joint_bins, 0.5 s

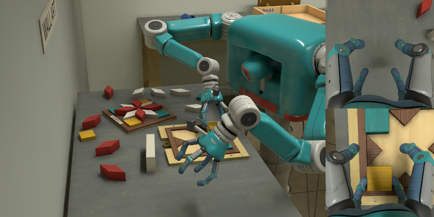R joints 82 42 -92 137 -131 55 10, 291 -20 52, 16 48 -86, 43 -82 -38, 86, tips 0 -55 123, 55 0 123, 0 44 123, -45 0 123. L joints 39 29 3 97 -139 93 -52, 597 312 136, 58 -27 -77, 20 -87 46, 75, tips 0 45 123, 44 0 123, 0 -44 123, -44 0 123. Torso joints 437. Base. Camera 1099 1134 759, -42 -81 -42, -88 47 -2

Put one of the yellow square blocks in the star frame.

124 127 126 127 123 129 128 143 128 128 128 128 128 128 128 128 128 128 128 128 128 128 128 128 128 128 128 154 128 128 128 128 128 128 128 128 128 128 128 128 128 128 128 128
